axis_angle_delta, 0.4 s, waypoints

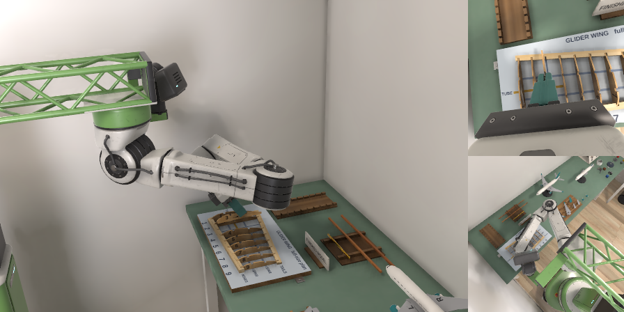R 656 124 76, 54 1 -84, 1 -100 -1, 2. Base. Camera 282 -1172 841, 25 89 -39, 96 -29 -5

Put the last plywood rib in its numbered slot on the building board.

position: -0.3 -0.1 -1.8; rotation: -0.48 0.57 -0.66 0.6; gripper: 0.0
base: 0.0 0.0 0.0
